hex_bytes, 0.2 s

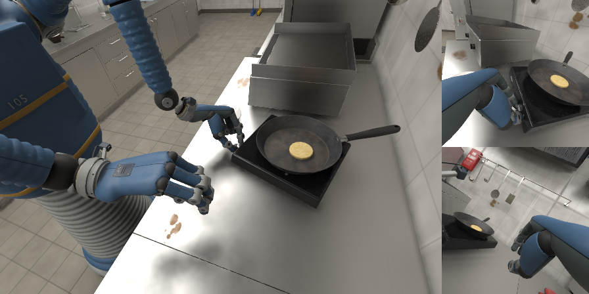R -107 464 284, 61 79 -5, 79 -61 -5, 30, tips 26 46 198, 37 102 199, 8 103 199, -22 104 194. L 2 594 586, 43 79 -45, -62 -10 -78, 10, tips 26 -51 197, 29 -101 199, 11 -71 101, -19 -69 90. Camera 640, -7 72 69, 100 10 0

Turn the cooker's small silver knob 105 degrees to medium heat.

7FA7FF800800800800CD68008008008008008008008008008008008007FD8188039317E997EFFF800800800800800800800800800800800800
